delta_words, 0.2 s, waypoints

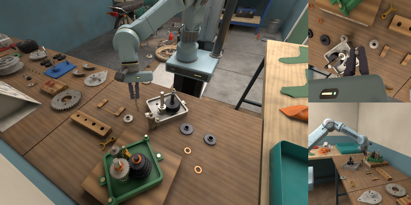R -89 371 394, 4 88 -47, -100 4 -2, 9. Base. Camera 538, -2 72 69, 100 3 0

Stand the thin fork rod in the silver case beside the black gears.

R right 32 up 6 away 28 ccw 10 tipleft 1 close 8 B500500500
